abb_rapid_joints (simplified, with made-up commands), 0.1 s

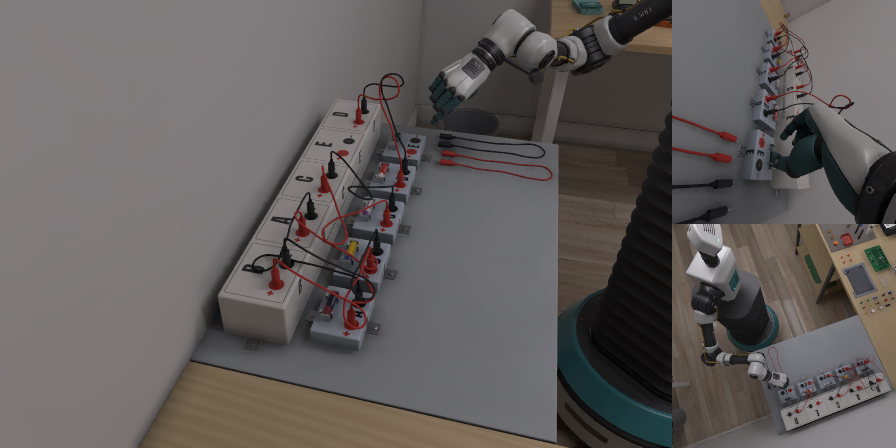R joints 7 43 116 26 -62 -12, 519 -415 927, 35 -39 -85, 89 41 18, 13, tips 15 27 124, 15 67 125, 6 43 74, -10 40 66, -21 39 60. Torso joints 314. Base. Camera 1333 447 1576, -42 -66 -63, -84 55 -2
MoveAbsJ [7.2,43.5,116.4,26.1,-61.6,-12.0], v10, fine, tool0;
g_MoveTo 13.2;
Set_thumb [14.9,26.9,123.9];
Set_index [15.2,67.0,125.5];
Set_middle [6.4,43.2,74.2];
Set_ring [-9.5,39.7,65.7];
Set_little [-21.3,38.9,59.9];
Set_torso [314.2];
Set_base [0.0,0.0,0.0];

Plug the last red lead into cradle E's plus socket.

MoveAbsJ [5.1,35.0,117.5,20.4,-61.5,-30.2], v400, fine, tool0;
g_MoveTo 13.6;
Set_thumb [14.6,26.1,124.4];
Set_index [15.3,67.0,125.1];
Set_middle [6.3,43.2,74.4];
Set_ring [-9.5,39.7,65.4];
Set_little [-21.1,39.1,59.2];
